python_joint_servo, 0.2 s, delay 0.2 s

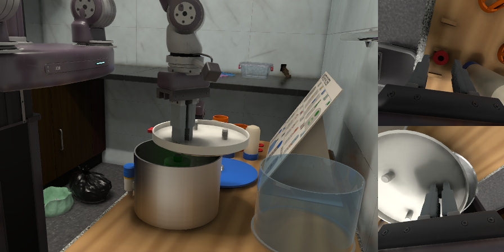R joints -11 30 27 95 -1 28 -137, 446 -113 185, 0 -1 -100, -51 -86 1, 11. L joints 7 25 68 81 -79 17 -14, 345 286 55, 0 29 -96, 100 8 2, 43. Torso joints 804. Base. Camera 636 -704 375, -28 92 -27, 95 30 4
right.servo_j([-0.199, 0.528, 0.470, 1.651, -0.020, 0.491, -2.389])
right.gripper.move(0.011)
left.servo_j([0.116, 0.444, 1.186, 1.416, -1.371, 0.294, -0.249])
left.gripper.move(0.043)
torso.move(0.804)
base.move(0.000, 0.000, 0.000)

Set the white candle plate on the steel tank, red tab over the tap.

right.servo_j([-0.191, 0.513, 0.477, 1.668, -0.002, 0.474, -2.414])
right.gripper.move(0.000)
